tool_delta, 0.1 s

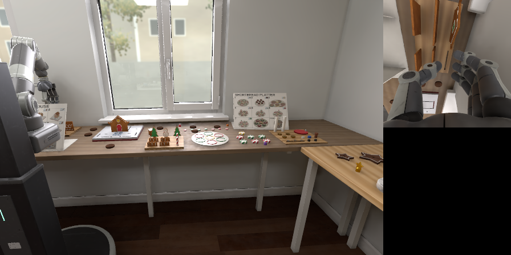R -1074 285 1441, 0 100 6, -18 -6 98, 24, tips 0 -25 176, 30 22 178, 0 23 178, -30 23 178. Base. Camera 505, 0 32 95, 100 1 0

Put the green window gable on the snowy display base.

R547518513499500507501t500500500i500499500m500499500r500499500 B500500500
